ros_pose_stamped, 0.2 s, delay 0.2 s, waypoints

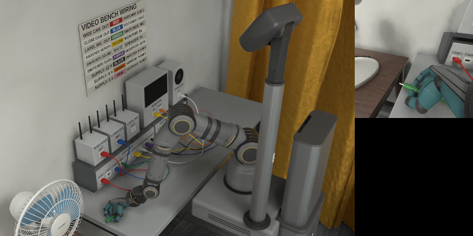R 461 308 -1, 9 61 -79, 99 -15 0, 2, tips 14 27 90, 15 48 91, 5 37 54. Base. Camera -391 1170 1174, 46 -72 -52, -85 -53 0
pose: {position: {x: 0.4608, y: 0.3081, z: -0.0011}, orientation: {x: -0.718, y: -0.616, z: -0.246, w: 0.211}}
gripper: {position: 0.0024}
thumb: {thumb_x: 0.0144, thumb_y: 0.0274, thumb_z: 0.0900}
index: {index_x: 0.0155, index_y: 0.0478, index_z: 0.0909}
middle: {middle_x: 0.0055, middle_y: 0.0370, middle_z: 0.0543}
base: {forward: 0.0000, left: 0.0000, turn_left: 0.000}

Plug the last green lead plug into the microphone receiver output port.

pose: {position: {x: 0.4606, y: 0.3076, z: 0.0163}, orientation: {x: -0.718, y: -0.616, z: -0.246, w: 0.211}}
gripper: {position: 0.0000}
thumb: {thumb_x: 0.0154, thumb_y: 0.0324, thumb_z: 0.0880}
index: {index_x: 0.0163, index_y: 0.0434, index_z: 0.0888}
middle: {middle_x: 0.0055, middle_y: 0.0380, middle_z: 0.0534}
base: {forward: 0.0000, left: 0.0009, turn_left: 0.000}
